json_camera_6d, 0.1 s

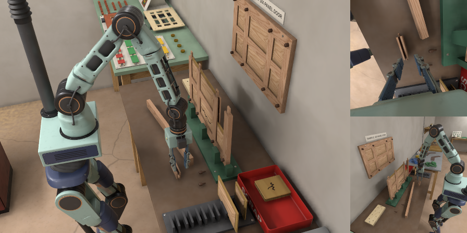R 20 195 1526, 5 80 60, 95 -21 21, 38. Base. Camera 1953, -5 -79 -62
{"arm": {"position": [0.020, 0.195, 1.526], "rotation": [-0.296, -0.561, 0.773, 0.954, -0.213, 0.211], "gripper": 0.038}, "base": [0.000, 0.000, 0.000]}

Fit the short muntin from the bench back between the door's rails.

{"arm": {"position": [0.013, 0.190, 1.532], "rotation": [-0.296, -0.562, 0.773, 0.954, -0.213, 0.210], "gripper": 0.038}, "base": [0.000, 0.000, 0.000]}
